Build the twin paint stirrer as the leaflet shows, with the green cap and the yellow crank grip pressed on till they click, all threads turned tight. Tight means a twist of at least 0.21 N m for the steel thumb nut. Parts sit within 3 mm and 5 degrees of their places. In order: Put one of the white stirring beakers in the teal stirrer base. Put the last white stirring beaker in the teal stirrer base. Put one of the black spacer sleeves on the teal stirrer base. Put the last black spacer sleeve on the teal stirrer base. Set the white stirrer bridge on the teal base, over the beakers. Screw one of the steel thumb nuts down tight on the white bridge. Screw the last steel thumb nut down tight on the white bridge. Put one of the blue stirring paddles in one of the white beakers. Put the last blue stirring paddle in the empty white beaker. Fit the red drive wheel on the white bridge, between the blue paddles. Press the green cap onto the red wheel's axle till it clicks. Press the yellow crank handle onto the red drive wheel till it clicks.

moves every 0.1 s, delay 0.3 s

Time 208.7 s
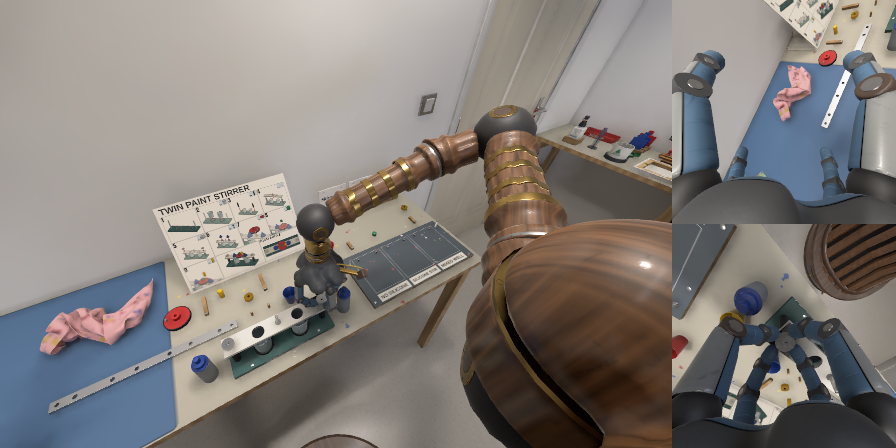C543 R490665347501600497417499444027t500478675i524497678m500525679r475499677e584556372 L320616278515554583599488490195t500610679i610500679m500390679r390500679e368632152

R502500500500499500500i496501499m503496498
Rm503495498
hold
R501500500500502500500t500497503i501503500m501498499r501501501e497497501
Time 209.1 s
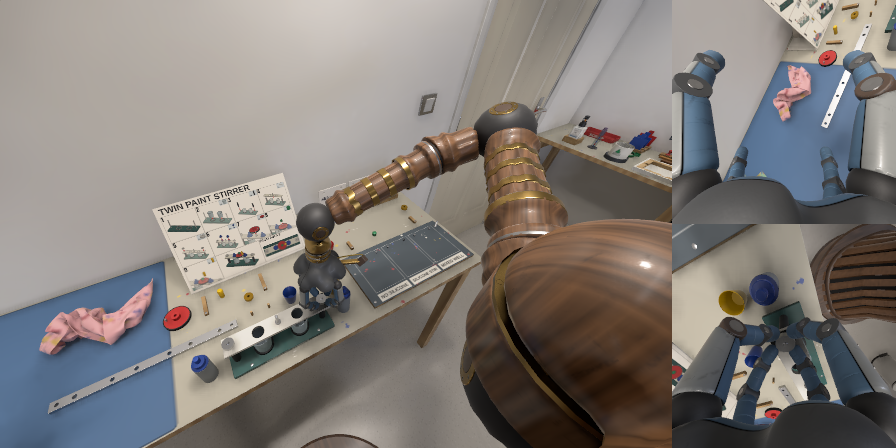C543 R490664347501600497437499422028t500478675i522497677m500525679r475499677e583555372 L320616278515554583599488490195t500610679i610500679m500390679r390500679e368632152

R501500500500505500500t500498503i502503501m500499499r502501501
R501500500500509500500t500500503i502503501m500499500
R501500499500516500500t500503501m500499500r504501501
R501500499500521499500t500504500r504500501
R501500499501524499500t500505500i500501500r504500501
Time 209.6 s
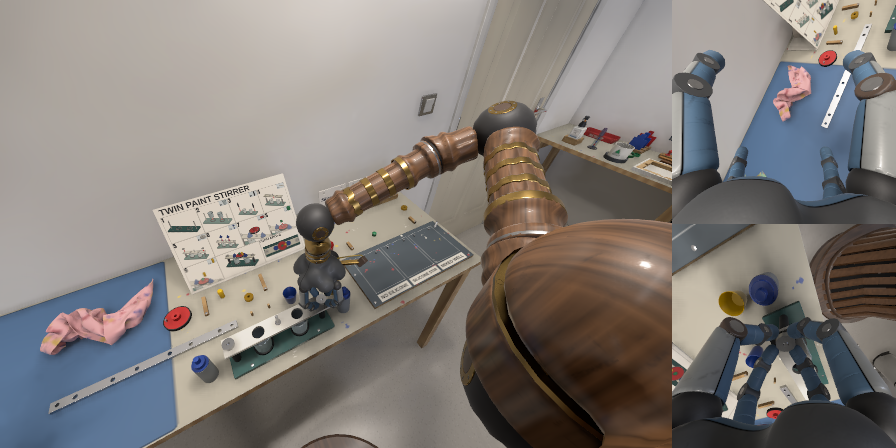C543 R490665347501600497435498424030t500476678i524497678m500526679r476499678e583555372 L320616278515553583599488490195t500610679i610500679m500390679r390500679e368632152

R501500499501525499500t500505500r499499500e499503501
R502501499500525499500t500505497i491501496m500491496r508498496
R502501499500525499500t500514491i478501488m500479488r521498487
R501500499500525500500t500521486i467501480m500468480r532499479
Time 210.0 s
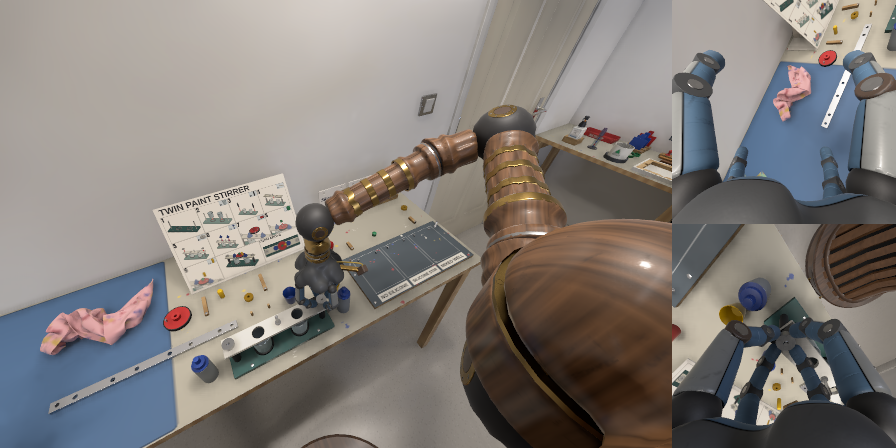C543 R490665347501600497416499446026t500479679i525499679m500525679r480501679e584557372 L320616278515554583599488490195t500610679i610500679m500390679r390500679e368632152

R501500499500525500500t500522485i467500478m500468479r532499478e501504500
R501499499500525499500t500522486m500469480
R501499499500525499500i468500479r531500479
R501499499500525500500
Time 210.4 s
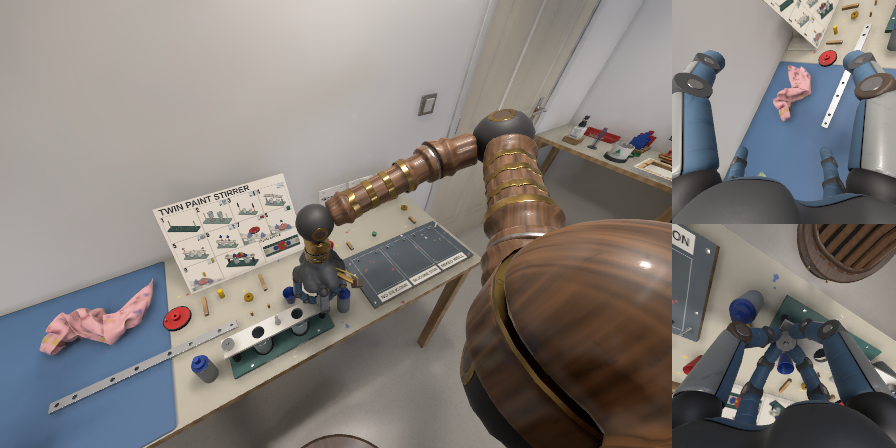C543 R490665347501600497402501482022t500481678i523500678m500522678r482500678e584559372 L320616277515554583599488490195t500610679i610500679m500390679r390500679e368632152

R501499500500525500500e501504499
R500499500500525499500
R500499500500525499500
R500499500501525499500
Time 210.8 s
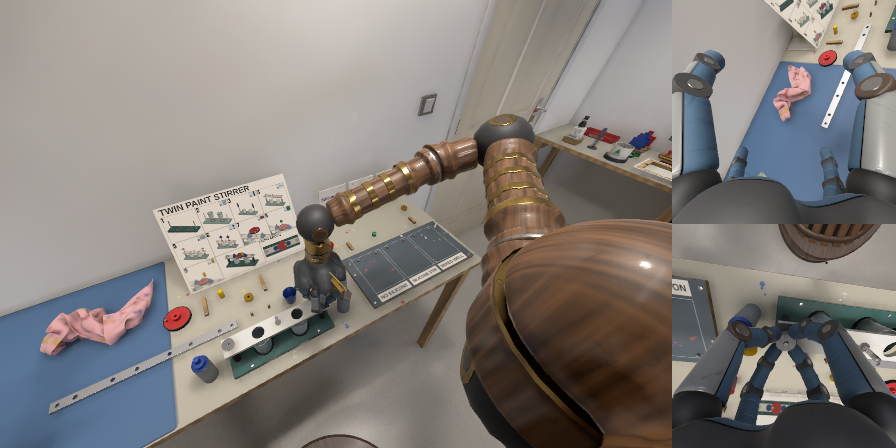C543 R490665347501600497402502520021t500481678i523499678m500522678r482501678e585561371 L320616277515554583599488490195t500610679i610500679m500390679r390500679e368632152

R500499500501525500500
R500499500500525500500e500503500
R500499500500525499500
R500499501501525499500
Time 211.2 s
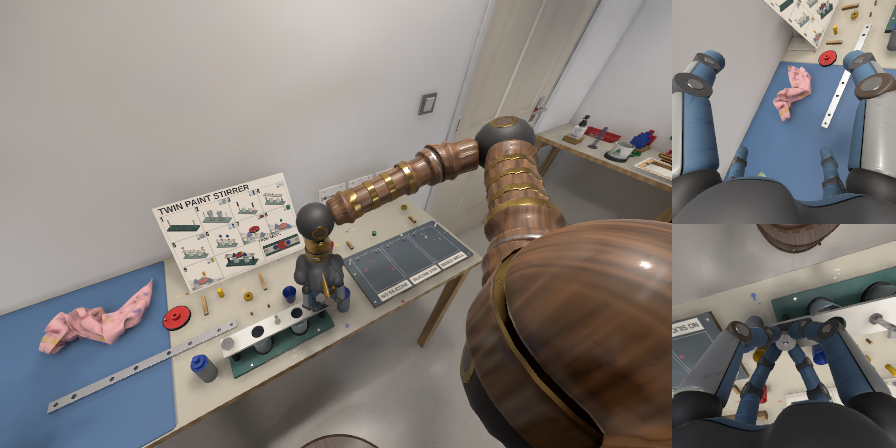C543 R490664347501600497417503555021t500481678i523499678m501522677r482500678e586562371 L320615278515554583599488490195t500610679i610500679m500390679r390500679e367632152

R500499501501525500500m500471482r531500479
R500499501501525500500
R500499501500525499500e499504500
R499499501500525499500 Le499500501
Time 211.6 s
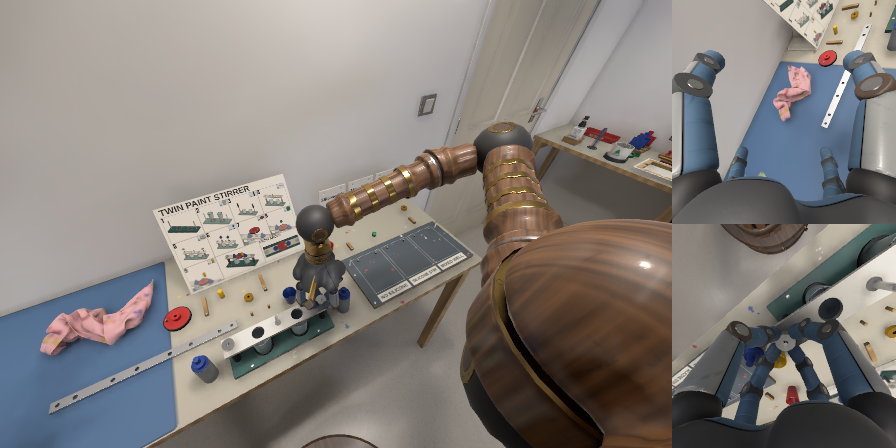C543 R490666347502600497440504580021t500481678i523499678m500521677r482500678e586565371 L319616278515553583599488490195t500610679i610500679m500390679r390500679e368632152

R499498502501525499500
R500499502501525500500
R500498502501525500500
R500499502501525499500
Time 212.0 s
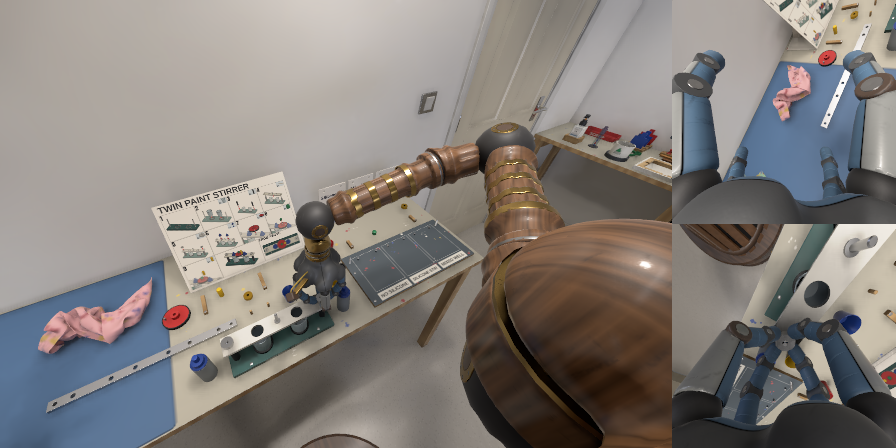C543 R490664347501600496479504598021t500480678i522498678m500521677r482500678e587565371 L320615278515554583599488490195t500610679i610500679m500390679r390500679e367631152

R500499502501525499500
R500499502501525500500
R500499503501525500500e501506499
R500499503501525499500
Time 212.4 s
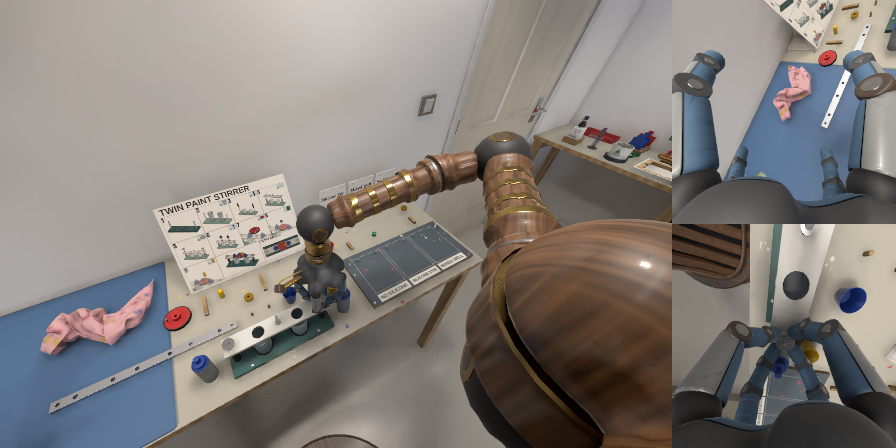C543 R490665346501600497517503599021t500480678i522498677m500521677r482500678e588570371 L319616278515553583599488490195t500610679i610500679m500390679r390500679e368632152

R500499503501525499500e499504501
R501499503501525499500
R501499503501522499500t500523485i470500481r532501478
R501499503501513500500
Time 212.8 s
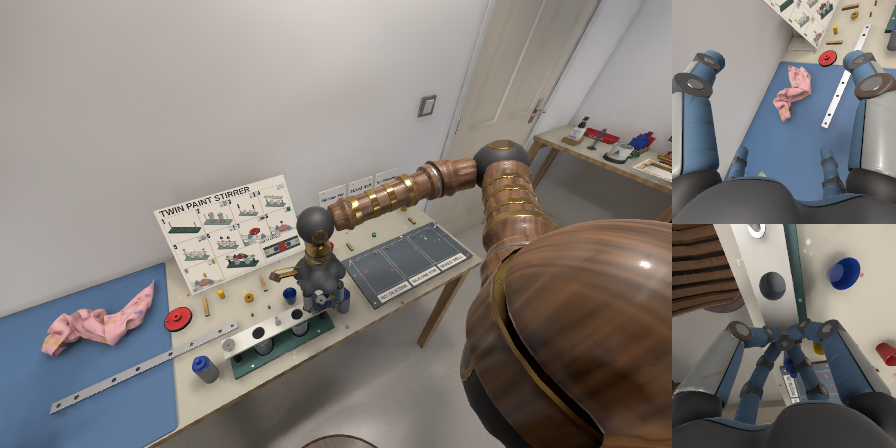C543 R490667346501600497552502585021t500481678i522499677m499521677r481500678e588574371 L319617278515553583599488490195t500610679i610500679m500390679r390500679e368633152

R501499503501504500500
hold
hold
R501499505500496500500t500515491i479500489m501481489r522500487
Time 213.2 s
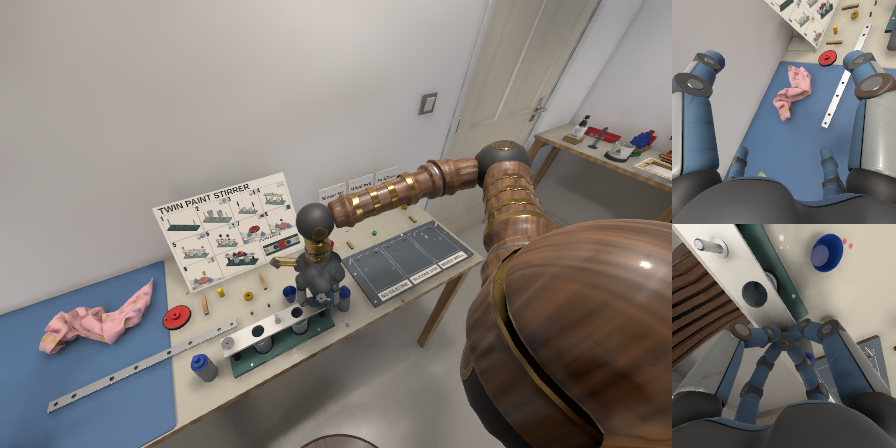C543 R490664346501600497575502566021t500481678i522499677m499522678r481500678e589574370 L320615278515554583599488490195t500610679i610500679m500390679r390500679e367631152

R502499506500491500500t500504498i495500498m500495498r506500497
R502499505501485500500t500499500i501500500m501501500r500501500
R501499504501478501500i502500500m501502500r500502500
R502499504500466501500t500500499i503500500m501503500r500503499e498491501
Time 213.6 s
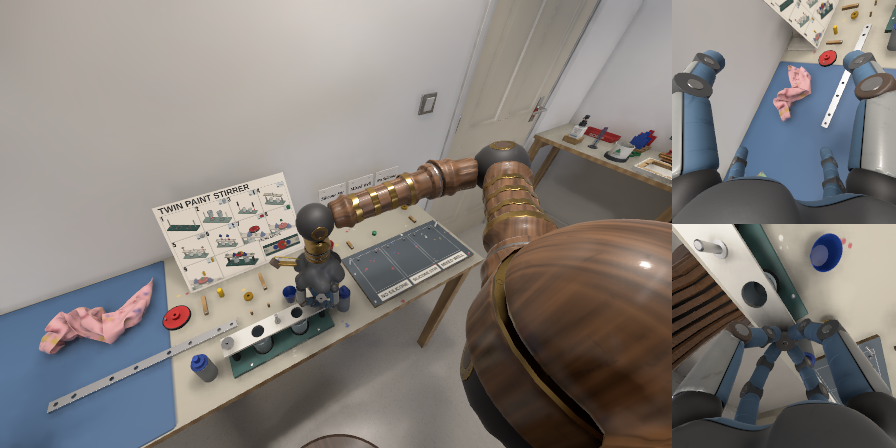C543 R490664346501600496574502567021t500481678i522499677m499522678r481500678e589574371 L320615278515553583599488490195t500610679i610500679m500390679r390500679e367632152

R502500503500456501500t500499499i503500500m501503500r500503499e496488502
R502500502500451502500t500496498i506500500m501506500r494503498
R502500501500451502500t500495499i505500501m501504501r493503499e498488501
R502500500500451502500t500496499i503500501m500503501r493502499
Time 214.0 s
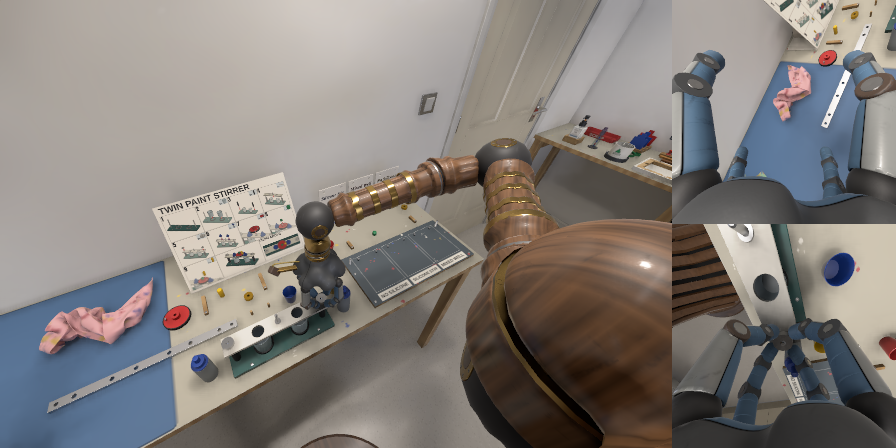C543 R490664347501600497547503588028t500476680i523499677m499523678r477497680e589572371 L320615278515553583599488490195t500610679i610500679m500390679r390500679e367632152

R502499500500451501500t500497500i501501501m500502501r497500501
R501499500499452501500t500500501e496489502
R501499499499452501500r501499501
R501500499499452502500
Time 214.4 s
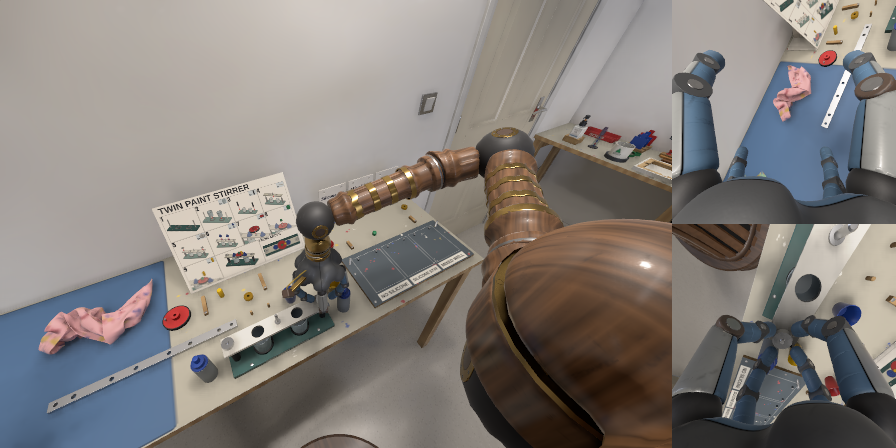C543 R490664347501600497476503597038t500470678i529499678m500528678r471501678e588567371 L320615278515554583599488490195t500610679i610500679m500390679r390500679e367632152

R501500499499452502500t500501500r501500500e497492500
R502499500500452502500
R501499499500452501500m502499500e494491501
R501499498499452501500m505497499
